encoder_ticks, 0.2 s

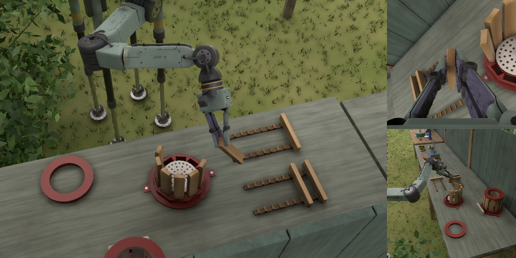R joints 62 101 -74 103 60 -78 -75, 873 -137 1004, 73 -25 -64, -64 -56 -52, 13. Torso joints 577. Base. Camera 1361 -658 2058, -44 37 -82, 59 81 5
2756,3197,1205,3225,2730,1156,1194,13,577,0,0,2048

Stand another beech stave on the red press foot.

2831,3230,1189,3271,2744,1218,957,0,577,0,0,2048
